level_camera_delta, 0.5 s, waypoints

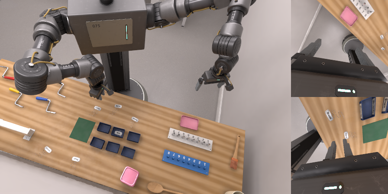R -196 957 478, 0 100 0, -36 0 -93, 23. L 366 808 471, 0 100 0, -99 0 -17, 110. Base. Camera 1100, 5 89 45, 100 -6 0

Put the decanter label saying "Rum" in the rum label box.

R500500500500500500500 L500499501 B500500542
